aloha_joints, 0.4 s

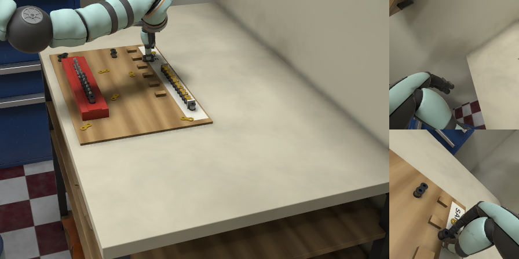R joints 44 55 -17 62 112 -85 -31, 579 -403 851, 0 0 -100, 63 77 0, 0, tips 13 30 104, 13 50 105, 6 36 62. L joints 132 36 -82 95 121 -102 119, 466 -56 1175, 0 0 -100, -100 0 0, 81, tips 13 10 103, 18 -89 104, 3 -90 105. Torso joints 227. Camera -212 -1378 1426, 59 60 -54, 73 -69 4
[2.296, 0.636, -1.438, 1.656, 2.106, -1.784, 2.082, 1.00, 0.013, 0.010, 0.103, 0.018, -0.089, 0.104, 0.003, -0.090, 0.105, 0.764, 0.957, -0.294, 1.082, 1.952, -1.489, -0.540, 0.00, 0.013, 0.030, 0.104, 0.013, 0.050, 0.105, 0.006, 0.036, 0.062, 0.227]

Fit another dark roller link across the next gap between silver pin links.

[2.298, 0.636, -1.438, 1.658, 2.107, -1.785, 2.084, 1.00, 0.013, 0.010, 0.103, 0.018, -0.089, 0.104, 0.003, -0.090, 0.105, 0.631, 1.080, -0.267, 1.356, 1.892, -1.379, -0.271, 0.00, 0.013, 0.035, 0.103, 0.014, 0.046, 0.104, 0.006, 0.036, 0.058, 0.227]
